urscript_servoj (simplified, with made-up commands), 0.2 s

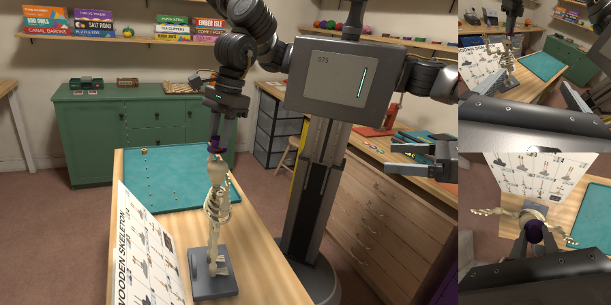R joints 123 14 -127 81 -67 26 -5, 631 -200 445, 16 -6 -99, -36 -93 0, 30. L joints 85 56 -86 97 -31 52 -116, 526 182 467, -13 -95 -28, -99 13 0, 110. Torso joints 876. Base. Camera 1179 77 726, -81 -36 -45, -44 89 8
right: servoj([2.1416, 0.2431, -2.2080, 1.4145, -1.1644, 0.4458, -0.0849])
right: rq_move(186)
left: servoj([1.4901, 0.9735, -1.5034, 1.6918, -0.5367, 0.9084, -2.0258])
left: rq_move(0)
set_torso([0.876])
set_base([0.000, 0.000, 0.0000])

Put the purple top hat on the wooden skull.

right: servoj([2.1186, 0.2048, -2.2163, 1.3477, -1.1593, 0.4593, -0.1043])
right: rq_move(208)
left: servoj([1.4903, 0.9738, -1.5025, 1.6946, -0.5364, 0.9061, -2.0243])
set_base([0.000, 0.000, -0.0002])
